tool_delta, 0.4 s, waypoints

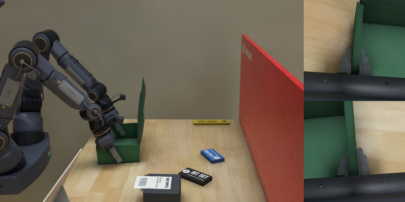R -155 628 1298, 42 91 3, 7 0 -100, 9. L -161 613 1543, 44 90 3, 7 0 -100, 9. Base. Camera 649, -1 29 96, 100 4 0

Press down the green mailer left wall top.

R497500506500501500499 L489501519500499500500 B500500500
